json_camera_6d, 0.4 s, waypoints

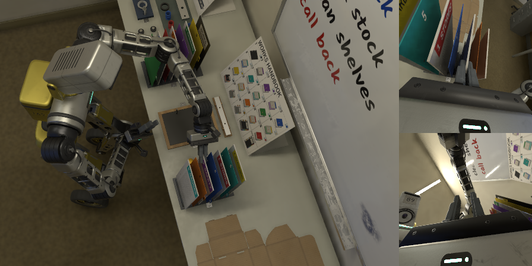R -193 -39 1895, 67 -43 -60, 61 -13 78, 24. L 13 102 1774, 1 92 38, -93 15 -35, 4. Base. Camera 1916, 6 -34 -94
{"right": {"position": [-0.193, -0.039, 1.895], "rotation": [0.411, 0.894, -0.179, 0.614, -0.126, 0.780], "gripper": 0.024}, "left": {"position": [0.013, 0.102, 1.774], "rotation": [0.380, 0.350, -0.856, -0.925, 0.155, -0.347], "gripper": 0.004}, "base": [0.000, 0.000, 0.000]}

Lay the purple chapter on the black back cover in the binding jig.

{"right": {"position": [-0.193, -0.039, 1.895], "rotation": [0.411, 0.894, -0.180, 0.614, -0.126, 0.780], "gripper": 0.024}, "left": {"position": [0.008, 0.026, 1.752], "rotation": [0.380, 0.346, -0.858, -0.925, 0.156, -0.346], "gripper": 0.000}, "base": [0.000, 0.000, 0.000]}
